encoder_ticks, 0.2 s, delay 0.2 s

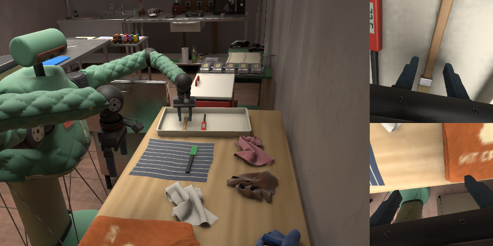R joints 1 118 12 132 119 -81 43, 497 -406 217, 0 0 -100, 0 -100 0, 110. L joints 96 60 -95 123 -88 88 -27, 637 263 35, 0 0 -100, -100 0 0, 44. Torso joints 504. Base. Camera 799 -1164 746, -10 88 -46, 99 9 -4
2056,3385,2189,3553,3401,1132,2533,110,3137,2731,967,3451,1046,3048,1741,44,504,0,0,2048

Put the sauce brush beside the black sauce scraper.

2057,3385,2189,3553,3401,1132,2534,110,3120,2732,961,3451,1027,3036,1741,44,504,0,0,2048
